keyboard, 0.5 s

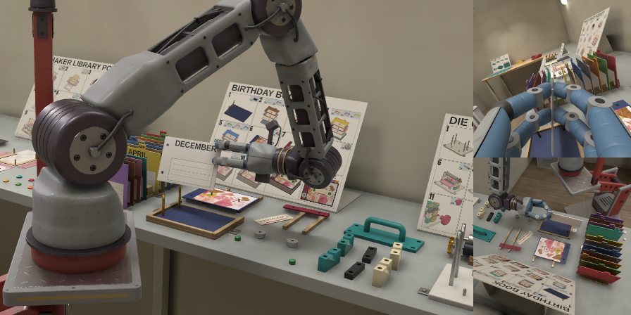R -15 397 1451, -87 7 49, 49 32 81, 0, tips 18 -5 145, 18 6 146, -18 6 146, -18 -6 145. Base. Camera 557, 2 27 96, 100 -6 0

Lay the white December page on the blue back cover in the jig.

> d19 f22 s23 k33 e3 j14
